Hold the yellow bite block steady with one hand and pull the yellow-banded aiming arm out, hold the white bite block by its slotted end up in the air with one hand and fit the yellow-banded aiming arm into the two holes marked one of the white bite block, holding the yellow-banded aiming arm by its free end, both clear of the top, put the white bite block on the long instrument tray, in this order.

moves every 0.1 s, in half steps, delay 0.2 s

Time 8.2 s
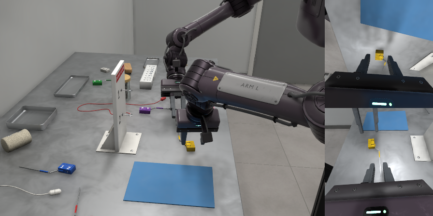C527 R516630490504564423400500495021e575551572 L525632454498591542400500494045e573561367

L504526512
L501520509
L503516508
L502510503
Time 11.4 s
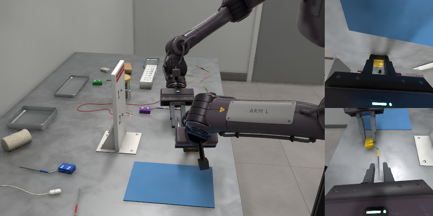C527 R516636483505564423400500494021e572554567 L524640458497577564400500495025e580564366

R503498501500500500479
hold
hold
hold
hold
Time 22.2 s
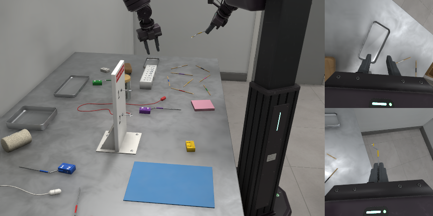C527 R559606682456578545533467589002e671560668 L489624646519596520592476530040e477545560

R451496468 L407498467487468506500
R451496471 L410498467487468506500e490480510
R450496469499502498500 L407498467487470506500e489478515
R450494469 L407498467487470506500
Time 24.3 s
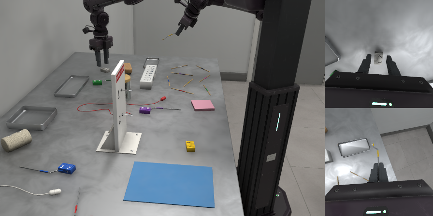C527 R521604660460581543535470589002e626571656 L431634626500600500556500583040e475541571

hold
L502514496501500502497
L504530495
L505532497
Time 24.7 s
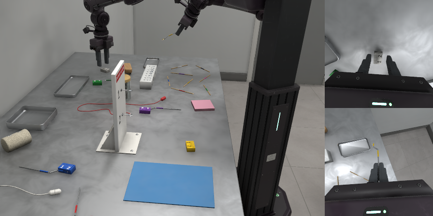C527 R521604660460581543535470589002e626571656 L432634627500600500556500583040e475541571

L503524498
hold
L503500498
L503498498500500500464
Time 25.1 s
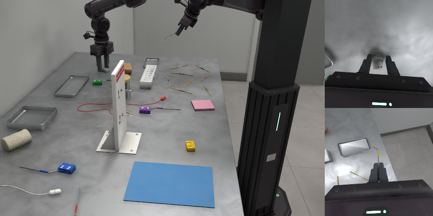C527 R521604660460581543535470589002e626571656 L432641626500600500556500583037e476544573

hold
hold
hold
hold
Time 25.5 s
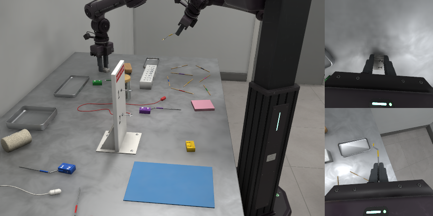C527 R521604660460581543535470589002e626571656 L432641626500600500556500583024e476544573

hold
R502498499503500501500 L503480498
R502498499504498502500 L503460498
R501498497506496505500 L504442499
R498498497507494507500 L512430504
R499498498509494506500 L537436518504496492500
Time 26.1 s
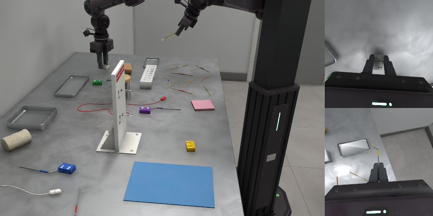C527 R521604660459579545535468588002e626570658 L432636626500600500556500583024e475542571

R501498497509494506500 L565452535509494484500e493482497
R501498497508496509500 L585470546511492480500e494482499
R499498498507496507500 L593482550513492477500e498492501
R498498497509494506500 L597486552515492475500e497496507
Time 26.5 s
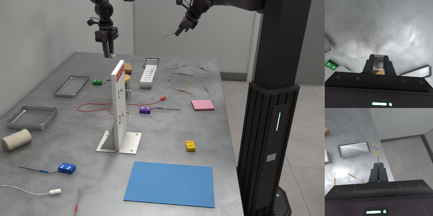C527 R520604660453574548533464587002e626564665 L442624632507600505553492584024e473537567

R497500495509494506500 L597486552513492477500e501500504
R494500495509494506500 L597486552514490478500e499500506
R491502494509494506500 L597486552515490475500e502506506
R487508495506496505500 L594484552515492475500e505514507
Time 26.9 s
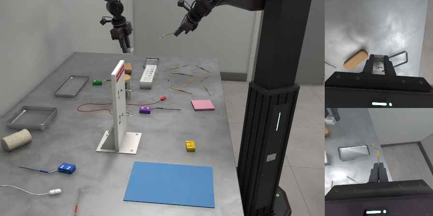C527 R519604659448569551531460586002e625556672 L460621642522597514546477586024e473535567

R481512494503498505500 L591486551514492478500
R481510494 L575488543510494483500
R485506493 L554490529508496487500
L529494514
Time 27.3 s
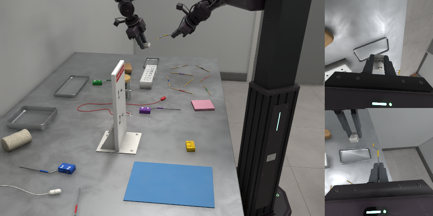C527 R515606658444564552531457585002e620550674 L480619654537589526535461585024e473538567

R501500497
hold
hold
hold
hold
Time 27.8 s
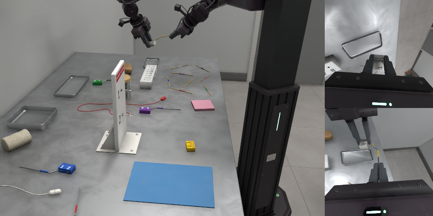C527 R513607657444564552531457585002e618550673 L487618658541586529531456585024e474539568

R504498499
R506498501
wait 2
R503498498502500499500
hold
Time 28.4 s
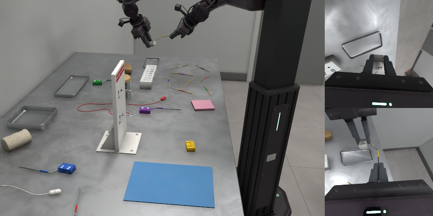C527 R513607658444564552531457585002e618550674 L487618658541586529531456585024e474539568

R502500496
R500502493501500502500
R498502489503500501500
R498502489503498501500
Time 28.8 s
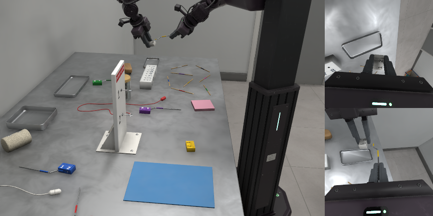C527 R513607658444564553530457585002e618550673 L487618658541586529531456585024e474539568

R499502491503498501500
hold
hold
hold
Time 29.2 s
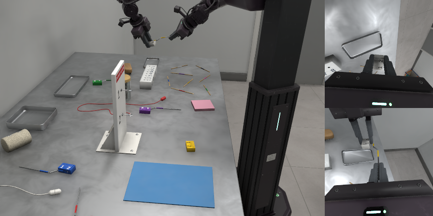C527 R512608656443563554530455584002e615549673 L487618658541586529531456585024e474539568

R502498499
R501498497498500501500
R501500494
R500502493
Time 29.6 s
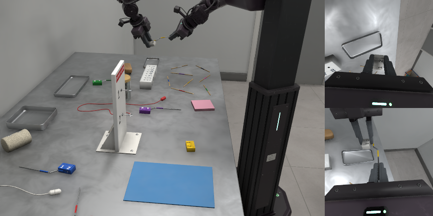C527 R512608656443563554530455584002e615549673 L487618658541586529531457585024e474539568

R499502491497498499500
R499502488497496499500
L506496501502498499500
hold
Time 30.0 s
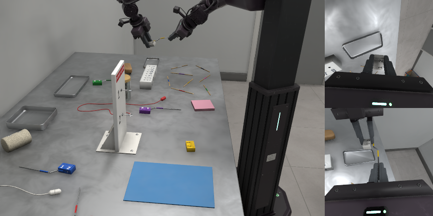C527 R511608655444563553530456585002e615550672 L487618658541586529531457585024e474539568

hold
R498502487497494499500
R496504481494492499500
R494504477493490500500
R494506473493488500500
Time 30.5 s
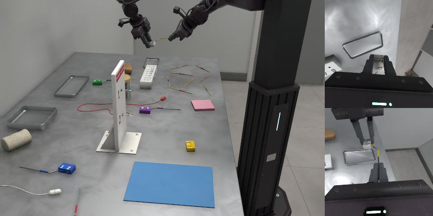C527 R511609654443563553530456584002e615550672 L487618658541586529531457585024e474539567

R492506471492486498500
R492506471492484498500
R493506468492484498500
R492506467492482498500
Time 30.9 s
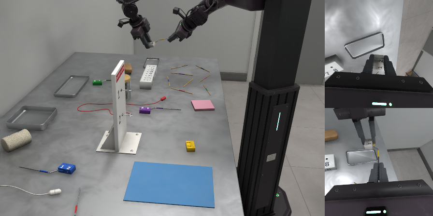C527 R511610653443564552530457585002e614550671 L486619657541587528531458585024e474539567

R492506471 L511490512
R494504473
hold
hold
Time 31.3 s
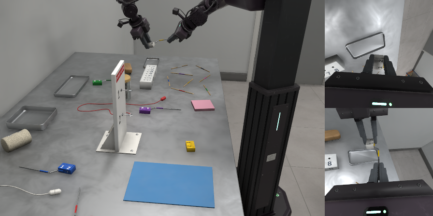C527 R510610651442564551529458586003e613550671 L486619656540587528531458585024e474539567

R500500486494488499500
R502496496497494499500
R504494502500496500500
R507494507500498500500
R508494509502500499500
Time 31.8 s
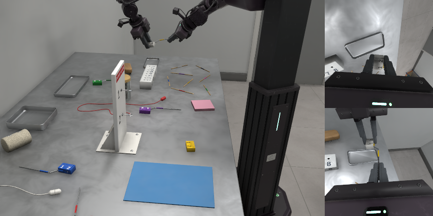C527 R510610652443564552530458586002e614550671 L486618657541587529531458585024e474539567

R507494510503502501500
R505496507503504501500
hold
hold
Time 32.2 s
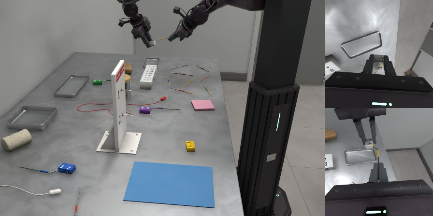C527 R511609654443563552530457585002e615549672 L487617659541586530530456585024e474539567

hold
R503498501500502500500
R502500496500500500520
hold
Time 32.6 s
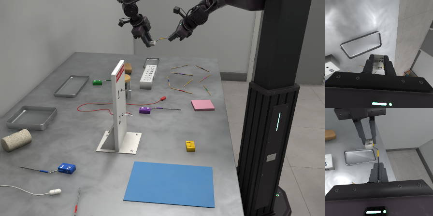C527 R511609654443563553530456585002e615549672 L487617659541586530530456585024e474539567

hold
hold
hold
hold
